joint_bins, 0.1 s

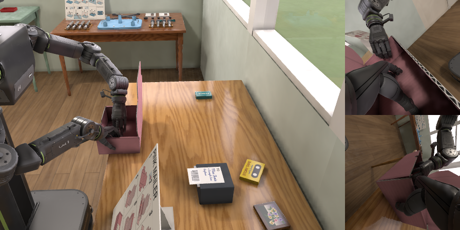R joints 39 55 -65 117 56 -39 -43, 459 -121 816, 50 0 -87, 0 100 0, 17, tips 13 29 103, 17 59 106, 3 58 105, -11 56 102, -23 54 92. L joints 59 36 -83 96 87 -49 -40, 454 35 793, 1 -2 -100, -1 100 -2, 81, tips 13 10 103, 18 -88 105, 4 -91 105, -10 -90 102, -23 -88 85. Torso joints 700. Base. Camera 664 -1099 1567, 3 85 -53, 100 -4 -1

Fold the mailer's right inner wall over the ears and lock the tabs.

128 128 128 128 128 128 128 0 128 129 127 128 127 128 128 127 128 129 127 128 128 127 128 128 128 128 128 128 128 128 255 128 128 128 128 128 128 128 129 128 128 128 128 128 128 128 128 128 128 128
